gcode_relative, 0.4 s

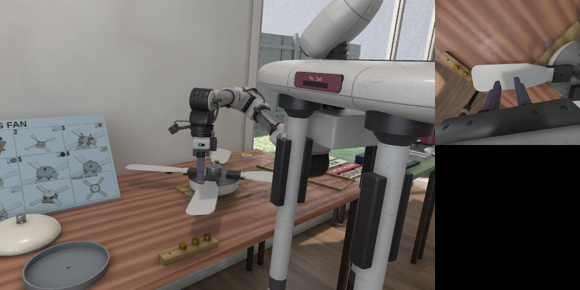R 341 310 158, 1 0 -100, 94 -35 1, 28. Base. Camera -510 637 490, 88 -39 -25, -40 -92 4

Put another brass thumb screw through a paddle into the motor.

G91 G1 X-81.2 Y50.9 Z-4.1 A-0.1 B0.1 C2.1 S28.0
